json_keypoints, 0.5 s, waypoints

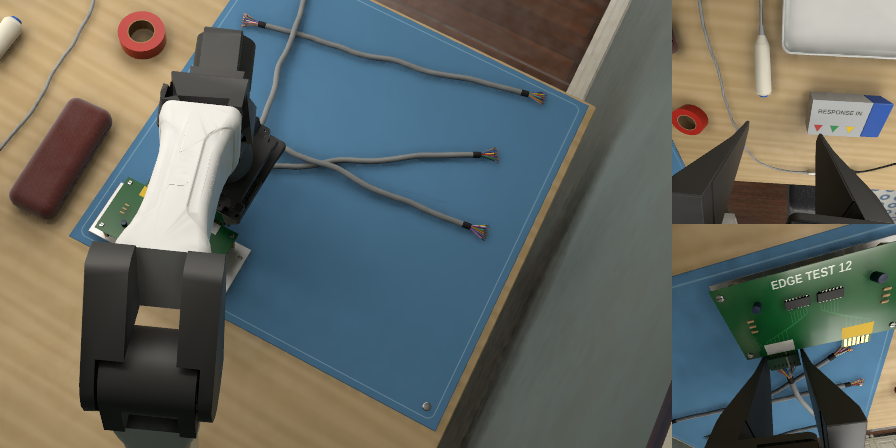R 348 -109 41, 16 4 -99, -13 99 2, 36. L 399 291 109, 7 -2 -100, 0 100 -2, 75. Camera 98 -389 989, 32 16 -93, 60 -80 7
{"right": {"points": [328.3, -113.7, 159.2, 351.6, -136.8, 40.4, 344.3, -81.4, 41.4]}, "left": {"points": [390.6, 293.7, 228.8, 398.5, 338.6, 108.1, 398.9, 243.6, 110.2]}}

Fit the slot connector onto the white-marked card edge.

{"right": {"points": [326.7, -114.7, 166.2, 349.6, -158.5, 47.0, 337.2, -64.7, 47.7]}, "left": {"points": [390.6, 293.6, 228.8, 398.4, 338.5, 108.1, 398.8, 243.6, 110.1]}}
